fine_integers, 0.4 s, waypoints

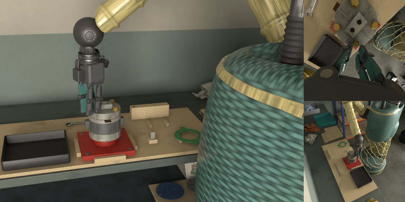R 626 60 180, 0 1 -100, -100 2 0, 19. Base. Camera -247 658 642, 66 -65 -38, -69 -72 3
62629,5974,18025,-21919,22462,130,1916,0,0,0

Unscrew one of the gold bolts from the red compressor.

62860,5985,18111,-20586,23658,141,720,-8,2,3
